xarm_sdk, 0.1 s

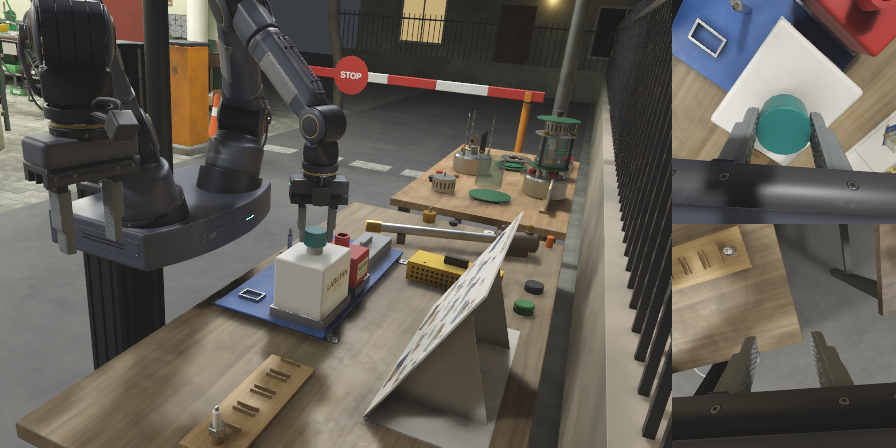R 351 -540 336, 0 0 -100, -17 -99 0, 48. L 403 -46 187, 0 0 -100, 83 56 0, 45. Base. Camera 849 -965 592, -38 86 -35, 90 43 7
right.set_servo_cartesian([351.2, -539.5, 335.7, -179.9, -0.1, -9.9])
right.set_gripper_position(369)
left.set_servo_cartesian([402.8, -45.8, 186.7, -179.9, -0.1, 123.9])
left.set_gripper_position(346)
base.move(0.0, 0.0, 0.0)

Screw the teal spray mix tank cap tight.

right.set_servo_cartesian([351.3, -539.6, 336.1, -179.9, -0.1, -9.9])
left.set_servo_cartesian([402.9, -46.1, 186.3, -179.9, -0.2, 93.9])
left.set_gripper_position(278)
